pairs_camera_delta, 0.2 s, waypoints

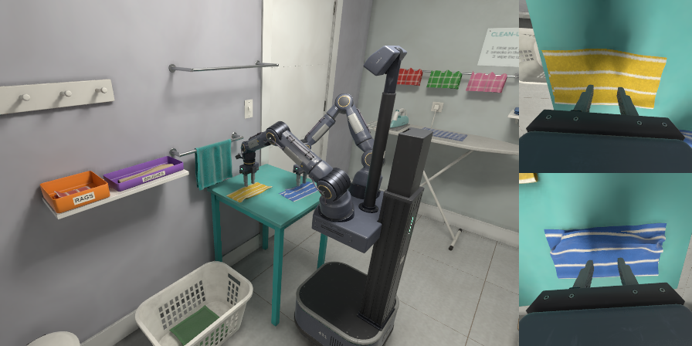R 246 57 1716, -1 92 40, 73 -27 63, 44. L -58 59 1702, 0 92 40, 70 -28 65, 44. Base. Camera 796, 1 -92 -40

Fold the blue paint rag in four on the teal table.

R: position x=+0 y=+1 z=+0 rotation rx=+0.0 ry=+1.3 rz=+0.6 | L: position x=-1 y=+2 z=+1 rotation rx=-0.3 ry=-2.0 rz=-0.4 | base forward=+0 left=+0 turn_left=+0.0
